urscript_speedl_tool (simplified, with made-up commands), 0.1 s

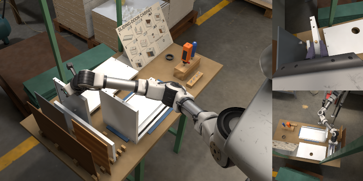R -315 891 855, -54 72 44, 63 0 78, 16. Base. Camera 1114, 0 72 69, 100 -1 0

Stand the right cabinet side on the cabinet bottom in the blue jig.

speedl(in_tool([0.102, -0.005, -0.093, 0.00, 0.00, 0.00]), a=5)
rq_move(255)
set_base([0.000, 0.000, 0.00])
